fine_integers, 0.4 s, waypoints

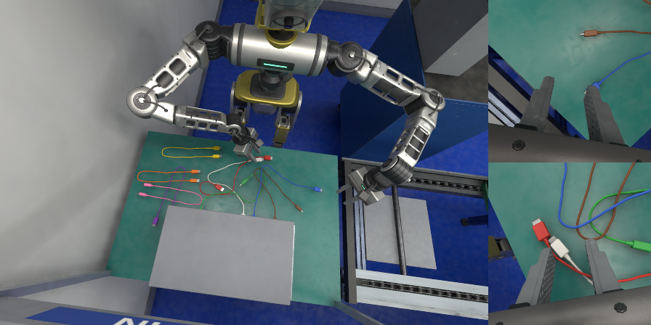R 299 -12 96, 13 48 -87, 97 -25 1, 34. L 444 314 191, 19 -28 -94, -82 -57 0, 34. Base. Camera 666 -42 971, -35 -1 -94, -14 99 4
29904,-1218,9576,-21876,-17051,-5823,3367,44393,31406,19069,26089,-13630,4576,3385,0,0,0

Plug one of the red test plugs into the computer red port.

26707,2287,4922,-19366,-19235,-5185,3667,44396,31398,19073,26085,-13629,4580,3385,9,3,1
